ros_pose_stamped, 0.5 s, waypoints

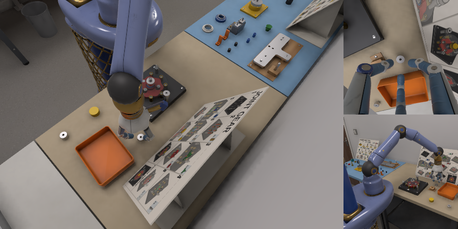R 494 -291 912, -1 1 -100, 60 -80 -1, 37, tips 0 -26 146, 23 14 146, -23 14 146. Base. Camera 736 -418 1517, -30 36 -88, 73 68 3
pose: {position: {x: 0.4944, y: -0.2907, z: 0.9120}, orientation: {x: -0.949, y: -0.317, z: 0.001, w: 0.004}}
gripper: {position: 0.0372}
thumb: {thumb_x: 0.0000, thumb_y: -0.0263, thumb_z: 0.1464}
index: {index_x: 0.0233, index_y: 0.0136, index_z: 0.1463}
middle: {middle_x: -0.0228, middle_y: 0.0136, middle_z: 0.1463}
base: {forward: 0.0000, left: 0.0000, turn_left: 0.000}

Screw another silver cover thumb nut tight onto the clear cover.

pose: {position: {x: 0.4945, y: -0.2877, z: 0.8672}, orientation: {x: -0.949, y: -0.316, z: 0.001, w: 0.004}}
gripper: {position: 0.0369}
thumb: {thumb_x: 0.0000, thumb_y: -0.0260, thumb_z: 0.1469}
index: {index_x: 0.0226, index_y: 0.0129, index_z: 0.1463}
middle: {middle_x: -0.0233, middle_y: 0.0139, middle_z: 0.1462}
